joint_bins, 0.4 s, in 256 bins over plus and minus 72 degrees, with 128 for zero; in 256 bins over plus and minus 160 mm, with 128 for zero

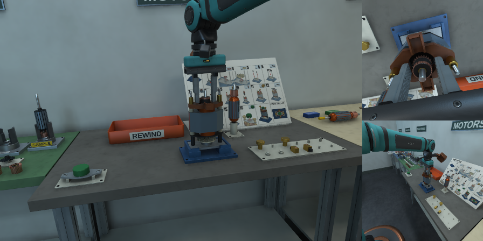R joints 0 3 96 0 80 18, 690 1 178, 0 0 -100, 32 95 0, 39. Base. Camera 110 379 313, 86 -43 -28, -47 -88 -6

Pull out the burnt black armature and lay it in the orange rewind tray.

128 128 127 128 129 128 0 128 128 128
